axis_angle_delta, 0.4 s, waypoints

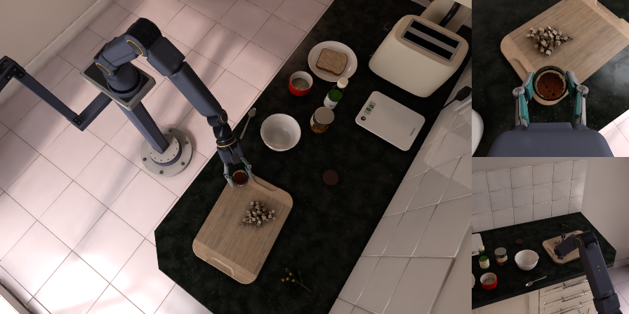R 679 -55 74, 64 -37 -67, -50 -87 0, 55. Camera 821 -250 1029, -20 25 -95, 81 58 -2

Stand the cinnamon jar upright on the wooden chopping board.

position: 0.0 -0.1 -0.2; rotation: -0.22 -0.85 -0.47 0.1; gripper: 4.5
